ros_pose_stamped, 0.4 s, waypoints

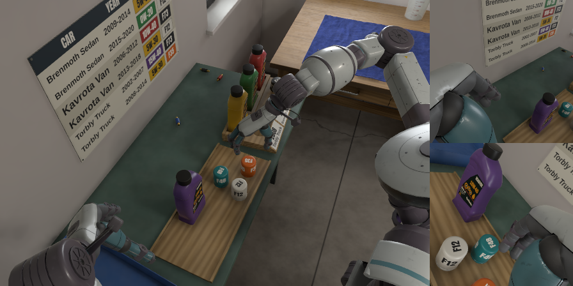R 650 -81 175, 0 -1 -100, 75 66 -1, 83, tips 21 6 153, 30 110 155, 5 110 155. L 618 476 467, -19 -48 -86, -97 24 8, 119, tips 21 14 152, 30 -130 154, 6 -130 154. Camera 250 640 1132, 41 -52 -75, -82 -58 -4
right_pose: {position: {x: 0.6502, y: -0.0805, z: 0.1753}, orientation: {x: 0.410, y: 0.912, z: -0.003, w: 0.001}}
right_gripper: {position: 0.0831}
right_thumb: {thumb_x: 0.0214, thumb_y: 0.0061, thumb_z: 0.1531}
right_index: {index_x: 0.0301, index_y: 0.1095, index_z: 0.1550}
right_middle: {middle_x: 0.0055, middle_y: 0.1098, middle_z: 0.1546}
left_pose: {position: {x: 0.6184, y: 0.4764, z: 0.4672}, orientation: {x: 0.604, y: -0.751, z: 0.131, w: 0.233}}
left_gripper: {position: 0.1190}
left_thumb: {thumb_x: 0.0214, thumb_y: 0.0135, thumb_z: 0.1519}
left_index: {index_x: 0.0299, index_y: -0.1296, index_z: 0.1536}
left_middle: {middle_x: 0.0058, middle_y: -0.1301, middle_z: 0.1545}

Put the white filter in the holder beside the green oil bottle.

right_pose: {position: {x: 0.6359, y: 0.0180, z: 0.1184}, orientation: {x: 0.256, y: 0.967, z: 0.000, w: 0.001}}
right_gripper: {position: 0.0834}
right_thumb: {thumb_x: 0.0212, thumb_y: 0.0057, thumb_z: 0.1531}
right_index: {index_x: 0.0301, index_y: 0.1097, index_z: 0.1550}
right_middle: {middle_x: 0.0055, middle_y: 0.1100, middle_z: 0.1546}
left_pose: {position: {x: 0.6179, y: 0.4765, z: 0.4672}, orientation: {x: 0.604, y: -0.751, z: 0.131, w: 0.233}}
